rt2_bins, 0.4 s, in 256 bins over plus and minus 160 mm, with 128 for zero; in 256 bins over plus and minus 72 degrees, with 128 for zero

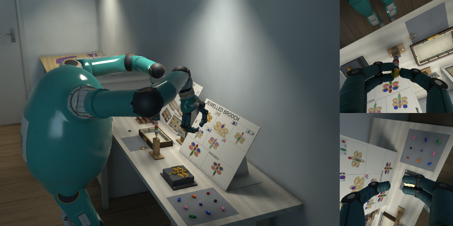R 420 -336 269, 32 -7 -94, -90 -32 -29, 22, tips 0 -20 130, 12 19 131, -12 19 130. L 377 8 194, 0 -1 -100, 47 88 -1, 8, tips 0 14 129, 12 -11 131, -12 -11 130. Base. Camera -249 -1582 846, 38 86 -34, 92 -39 2

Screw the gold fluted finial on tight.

0 128 128 128 128 128 128 211 128 128 128 128 128 128 128 128 128 129 127 127 128 128 49 255 128 127 127 128 129 127 128 129 128 128 128 128
